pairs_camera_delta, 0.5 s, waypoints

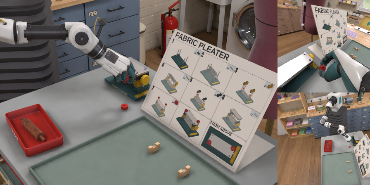R -47 -52 1395, 20 59 78, 88 23 -41, 17, tips 15 31 124, 23 62 125, 6 64 125, -10 42 56, -22 42 51. Base. Camera 786, 0 -85 -52

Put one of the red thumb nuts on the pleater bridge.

position x=-18 y=-64 z=+25 rotation rx=-14.4 ry=-28.9 rz=-13.5 grip=-14 thumb thumb_x=+0 thumb_y=+12 thumb_z=-3 index index_x=-1 index_y=-6 index_z=-2 middle middle_x=-1 middle_y=-9 middle_z=-3 ring ring_x=+0 ring_y=+0 ring_z=+0 little little_x=+1 little_y=+0 little_z=+1 | base forward=+0 left=+0 turn_left=+0.0
